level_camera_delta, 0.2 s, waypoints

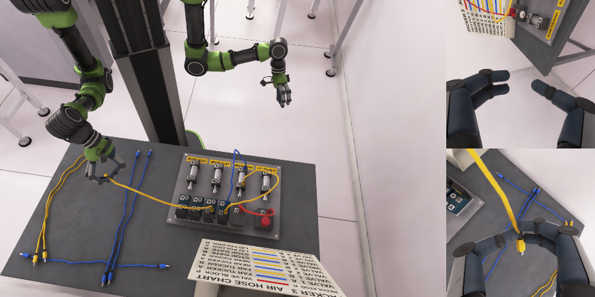R -370 803 340, 8 80 -60, -81 -30 -50, 1, tips 0 -11 127, 12 3 129, -12 10 129. L 281 828 702, 18 47 -86, 2 88 48, 31, tips 0 24 129, 12 -24 130, -12 -24 130. Base. Camera 1073, 2 86 51, 100 -2 0

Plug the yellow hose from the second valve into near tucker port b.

R518462526460516482499t500513491i500489494m500490494 L500500500500500500501t500500500i500500500m500500500 B500499500
